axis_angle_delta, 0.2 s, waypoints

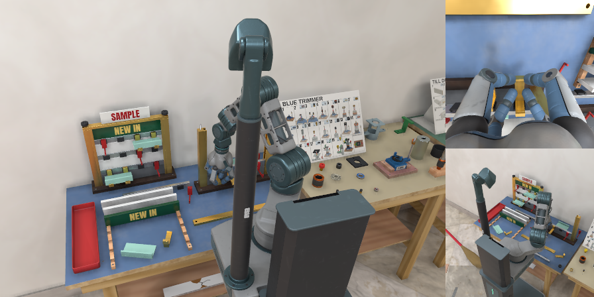R 528 57 91, 8 5 -100, 67 74 9, 24, tips 0 -23 156, 24 0 156, 0 20 155, -20 0 155. Base. Camera -700 415 1096, 80 -24 -55, -28 -96 2

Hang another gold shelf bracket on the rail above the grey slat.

position: 0.0 0.0 -0.5; rotation: -0.06 -1.00 0.00 0.7; gripper: 0.9; thumb: 0.0 1.0 -0.4; index: -1.8 0.0 -0.9; middle: -0.1 -1.8 -1.0; ring: 1.7 0.0 -1.0
base: 0.0 0.0 0.0
